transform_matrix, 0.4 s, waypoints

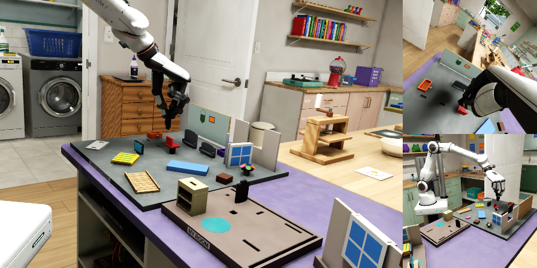R 379 599 147, 4 3 -100, 87 50 5, 0, tips 21 55 177, 34 77 178, 9 77 178, -14 58 82, -30 58 75. Base. Camera 473 -488 378, 2 97 -26, 100 1 10
matrix: -0.498 0.866 0.039 0.379 0.867 0.497 0.031 0.599 0.008 0.050 -0.999 0.147; gripper: 0.000; thumb: 0.021 0.055 0.177; index: 0.034 0.077 0.178; middle: 0.009 0.077 0.178; ring: -0.014 0.058 0.082; little: -0.030 0.058 0.075
base: 0.000 0.000 0.000

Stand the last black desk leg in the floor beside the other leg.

matrix: -0.215 0.976 0.043 0.434 0.977 0.215 0.007 0.515 -0.003 0.044 -0.999 0.151; thumb: 0.023 0.074 0.170; index: 0.032 0.067 0.174; middle: 0.008 0.066 0.173; ring: -0.014 0.060 0.080; little: -0.030 0.059 0.073
